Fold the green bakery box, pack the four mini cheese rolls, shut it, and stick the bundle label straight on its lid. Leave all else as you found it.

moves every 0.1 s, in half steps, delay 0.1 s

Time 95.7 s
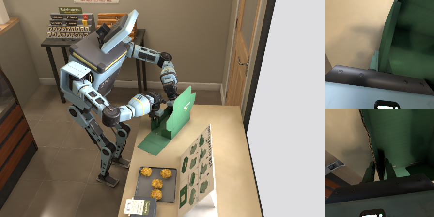C538 R481807604499600499585500447033e423746553 L522812635529594481445500416009e498752722

R500436493500500500500
R497406489503504499492
R492424476514528497500e470468465
R488464459527554495492
R484486436532566494500
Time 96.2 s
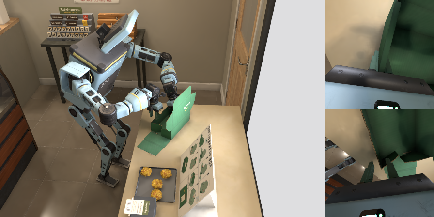C538 R480790600502600506576503435028e420739549 L522812635529594481445500416009e498752721

R479492421534568495492
R478494415534568495500
R479498413535568496492
R479504409540564504500e401504469
R482512404544560509490e417502478
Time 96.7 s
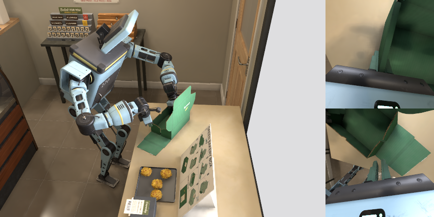C538 R474788578518593532522528407010e394743534 L522812635529594481445500416009e498752722

R485518401546560510500
R483526402546558510500
R483536407541550509500 L501518498492498497500
R481546417536540511500 L501516498487498501500
R484552436525528509500 L501516498482498505500
